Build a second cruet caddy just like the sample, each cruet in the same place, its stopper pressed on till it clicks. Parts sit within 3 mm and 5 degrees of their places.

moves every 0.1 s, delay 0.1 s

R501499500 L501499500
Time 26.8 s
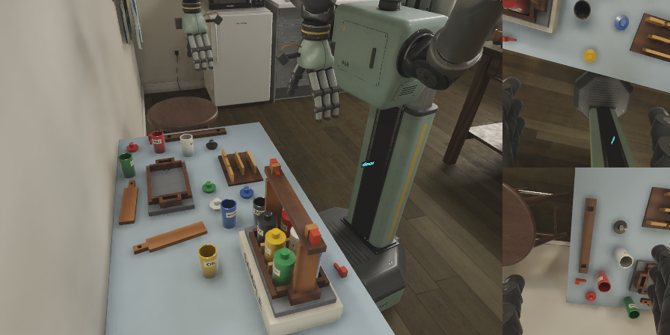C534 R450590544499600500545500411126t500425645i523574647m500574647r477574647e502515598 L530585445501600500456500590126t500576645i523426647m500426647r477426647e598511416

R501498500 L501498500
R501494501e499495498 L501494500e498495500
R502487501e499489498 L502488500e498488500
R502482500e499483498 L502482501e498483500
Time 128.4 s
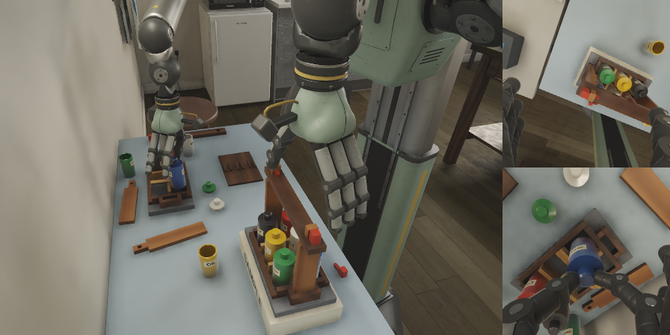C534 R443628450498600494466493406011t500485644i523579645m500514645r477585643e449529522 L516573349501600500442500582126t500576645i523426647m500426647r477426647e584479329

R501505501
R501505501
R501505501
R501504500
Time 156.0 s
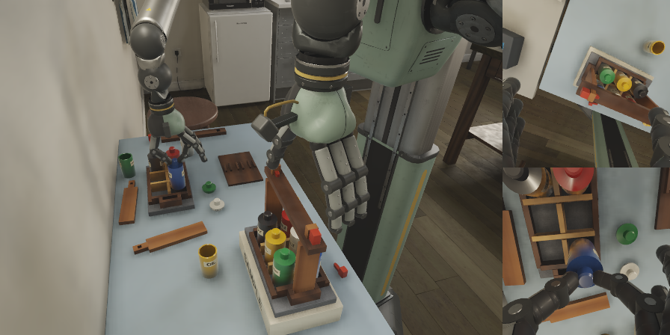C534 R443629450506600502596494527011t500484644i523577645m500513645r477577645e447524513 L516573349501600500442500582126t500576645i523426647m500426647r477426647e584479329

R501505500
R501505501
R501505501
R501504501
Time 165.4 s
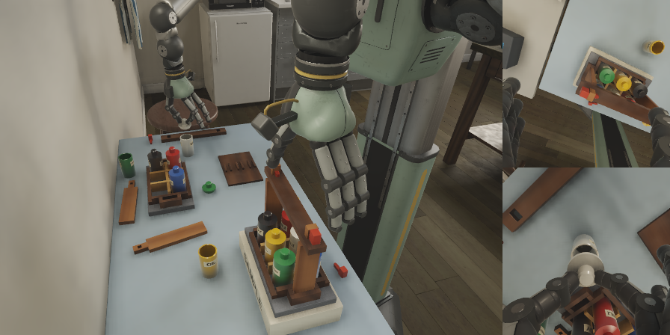C534 R440629509505600502595496468012t500485645i523578645m500514646r477578645e470524564 L516573350501600500442500582126t500576645i523426647m500426647r477426647e584479329

hold
hold
hold
R501501500
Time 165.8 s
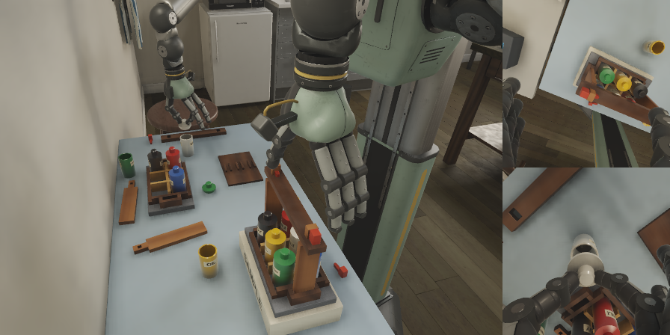C534 R440629509504600502595496468012t500485645i523578645m500514646r477578645e470524564 L516573350501600500442500582126t500576645i523426647m500426647r477426647e584479329

R501503500
R501504500499500500500
R501504500
R502505500
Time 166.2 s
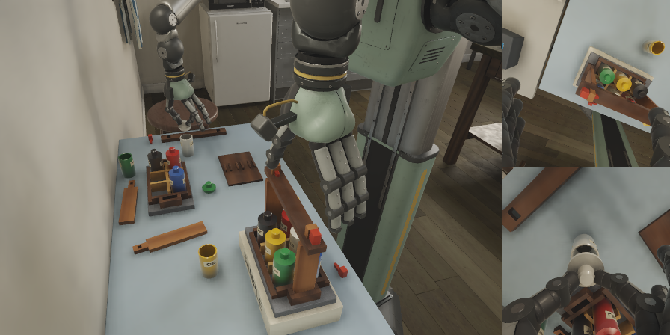C534 R440630509505600501595496468012t500485645i523578645m500514646r477578645e470525564 L516573350501600500442500582126t500576645i523426647m500426647r477426647e584479329

R502505500500500501500
R501504499
R501504499
R501505500
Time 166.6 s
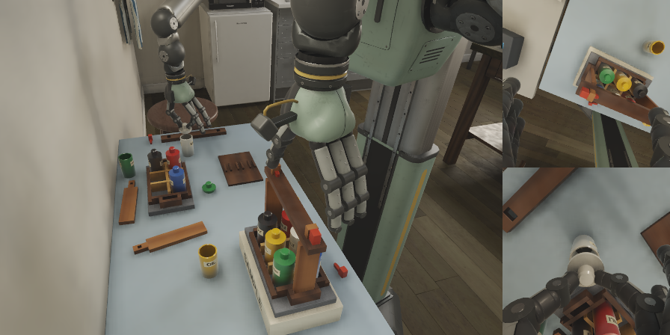C534 R440633509504600501595497468012t500485645i523578645m500514646r477578645e469525563 L516573350501600500442500582126t500576645i523426647m500426647r477426647e584479329

R501505500
R501504500
R501504500
R501505500
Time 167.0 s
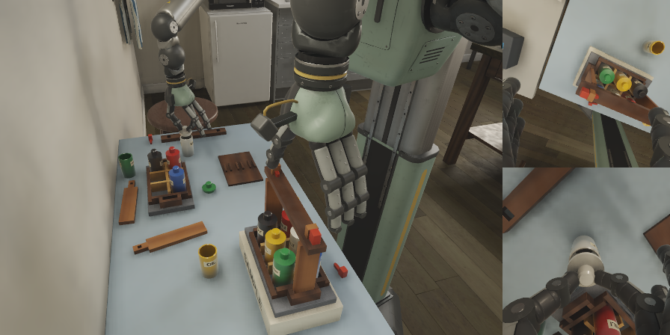C534 R440635509504600501595497468012t500485645i523578645m500514646r477578645e468526563 L516573350501600500442500582126t500576645i523426647m500426647r477426647e584479329

R501505500
R501505500
R502504500
R502504500
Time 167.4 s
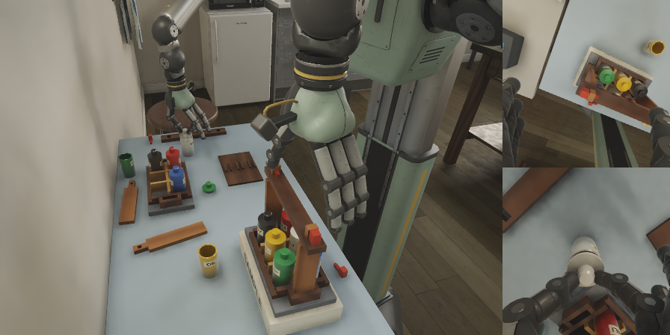C534 R440638509504600501595497468012t500485645i523578645m500514646r477578645e468527562 L516573350501600500442500582126t500576645i523426647m500426647r477426647e584479329

R501505500
R501505500
R502503500t500511496m500483493
R502503500t500513495m500479491
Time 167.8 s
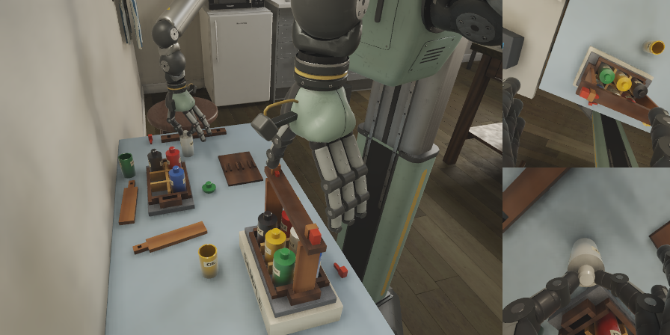C534 R440640509504600501595497468012t500485645i523578645m500514646r477578645e467527561 L516573350501600500442500582126t500576645i523426647m500426647r477426647e584479329

Rt500515494m500476489
Rt500517492m500473486
Rt500520491m500469483
R502496500t500522490m500466481
R502488500
R510481495t500518492i500499500m500472485
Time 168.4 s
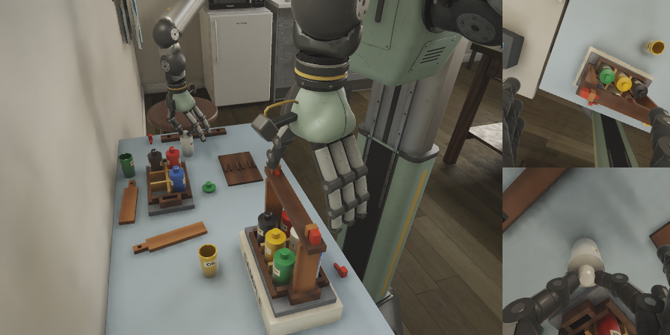C534 R440639509504600502595497468011t500485644i523578645m500514646r477577645e468527562 L516573350501600500442500582126t500576645i523426647m500426647r477426647e584479329

R522480489t500512495i500498501m500480491r500498500
R537483480t500510496m500484493r500499500
R549486473t500511496i500500501m500482492e494496494
R554487467500497500500t500514494i500501500m500478490r500501500e487497486
